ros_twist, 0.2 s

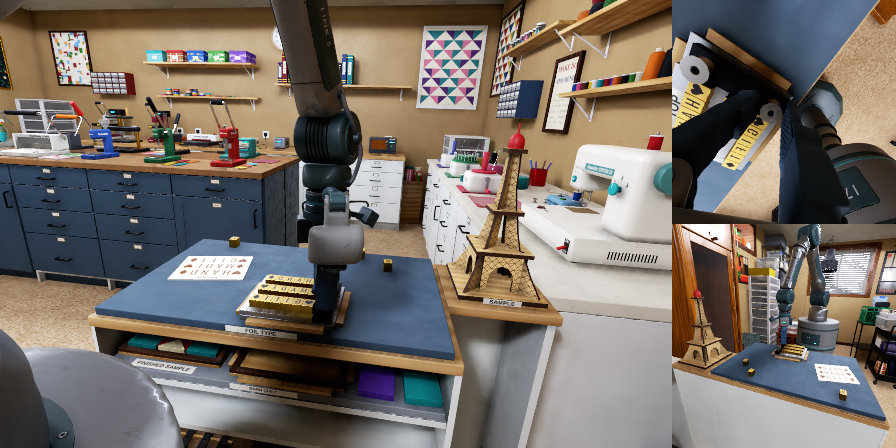R 454 -69 64, -5 -3 -100, -86 -51 6, 29. Base. Camera 11 -259 340, 89 35 -30, 38 -92 3

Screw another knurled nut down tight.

twist: {linear: {x: 0.026, y: -0.010, z: -0.002}, angular: {x: -0.04, y: 0.03, z: 2.10}}
gripper: {position: 0.000}
cmd_vel: {linear: {x: 0.000, y: 0.000}, angular: {z: 0.00}}
